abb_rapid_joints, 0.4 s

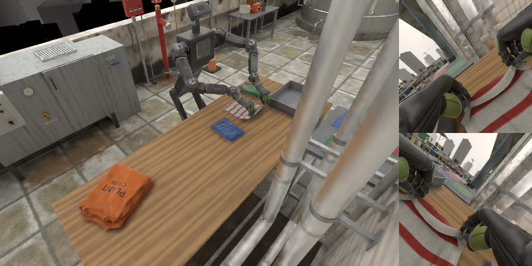R joints 62 24 -80 71 17 -39 65, 678 -82 80, 33 11 -94, 92 16 35, 0, tips 17 45 122, 22 59 126, 4 57 124, -13 52 121, -27 54 109. L joints 83 22 -116 72 17 -32 99, 676 83 82, 33 -12 -93, -92 16 -35, 0, tips 16 -45 122, 20 -59 125, 3 -57 124, -12 -53 122, -28 -55 109. Torso joints 461. Base. Camera 1359 -1248 1113, -54 49 -68, 70 71 -4
T_ROB_R: MoveAbsJ [62.5,24.2,-80.1,71.3,17.4,-39.3,65.3], vmax, fine, tool0;
T_ROB_R: g_MoveTo 0.0;
T_ROB_R: Set_thumb [16.8,45.1,121.7];
T_ROB_R: Set_index [22.0,59.0,126.0];
T_ROB_R: Set_middle [4.3,56.5,124.4];
T_ROB_R: Set_ring [-12.8,51.6,121.4];
T_ROB_R: Set_little [-27.4,54.4,109.2];
T_ROB_L: MoveAbsJ [82.7,22.4,-116.1,72.1,16.9,-32.2,99.4], vmax, fine, tool0;
T_ROB_L: g_MoveTo 0.0;
T_ROB_L: Set_thumb [16.4,-45.3,121.5];
T_ROB_L: Set_index [20.4,-59.1,125.4];
T_ROB_L: Set_middle [3.5,-56.5,124.0];
T_ROB_L: Set_ring [-12.3,-52.6,121.9];
T_ROB_L: Set_little [-27.7,-54.7,109.1];
Set_torso [460.9];
Set_base [0.0,0.0,0.0];

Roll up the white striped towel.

T_ROB_R: MoveAbsJ [61.5,20.5,-79.4,62.8,14.2,-33.5,65.7], vmax, fine, tool0;
T_ROB_R: Set_thumb [18.4,67.7,109.8];
T_ROB_R: Set_index [19.8,41.1,118.4];
T_ROB_R: Set_middle [4.3,49.5,121.3];
T_ROB_R: Set_ring [-12.8,51.5,121.4];
T_ROB_R: Set_little [-27.4,53.4,109.2];
T_ROB_L: MoveAbsJ [78.9,19.2,-114.3,63.5,12.0,-28.8,101.6], vmax, fine, tool0;
T_ROB_L: Set_thumb [18.4,-66.6,110.5];
T_ROB_L: Set_index [20.5,-42.1,118.9];
T_ROB_L: Set_middle [4.2,-50.5,121.2];
T_ROB_L: Set_ring [-12.3,-53.1,121.9];
